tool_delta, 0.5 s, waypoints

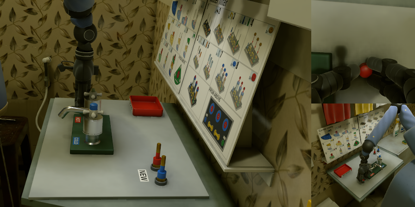R -214 478 1271, -2 100 4, -16 -4 99, 10, tips 0 -16 174, 15 15 176, -15 17 177. Camera 510, 3 33 94, 100 -10 0

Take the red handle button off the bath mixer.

R500500500500500500511t500495501i500507501m500506501
